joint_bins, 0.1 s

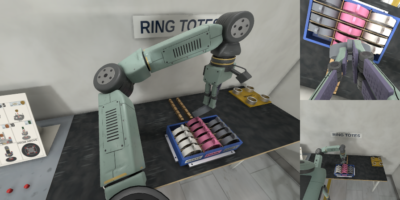R joints -9 109 64 100 60 106 58, 513 -327 256, -10 -7 -99, -35 94 -3, 7. Torso joints 607. Base. Head -13 40. Camera 239 -19 546, 75 -17 -64, -22 -97 0

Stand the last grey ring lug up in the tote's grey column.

139 125 137 100 118 129 154 0 127 128 128 128 128 128
